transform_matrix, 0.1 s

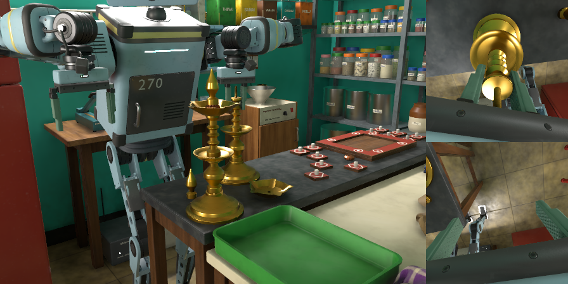R 476 -398 265, 0 0 -100, 0 -100 0, 110. L 420 87 236, 0 0 -100, -35 -94 1, 35. Base. Camera 1362 -653 449, -79 55 -26, 57 82 -2
right matrix: 1.000 0.000 0.005 0.476 0.000 -1.000 0.002 -0.398 0.005 -0.002 -1.000 0.265; gripper: 0.110
left matrix: 0.936 -0.352 -0.004 0.420 -0.352 -0.936 -0.004 0.087 -0.002 0.005 -1.000 0.236; gripper: 0.035
base: 0.000 0.000 0.000

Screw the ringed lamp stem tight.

right matrix: 1.000 0.000 0.004 0.477 0.000 -1.000 0.002 -0.398 0.004 -0.002 -1.000 0.265
left matrix: 0.679 -0.734 -0.005 0.422 -0.734 -0.679 -0.002 0.087 -0.002 0.005 -1.000 0.237; gripper: 0.025
